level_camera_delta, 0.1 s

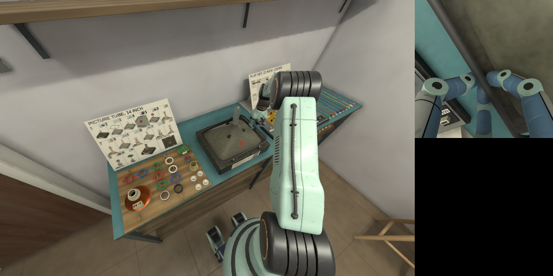R 302 643 623, -1 100 0, -88 -1 47, 7, tips 0 -11 146, 10 6 147, -10 5 147. Base. Camera 739, 0 77 63, 100 0 0

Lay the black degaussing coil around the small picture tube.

R498500499500500500498t500500500i499499500m502500500 B500500500
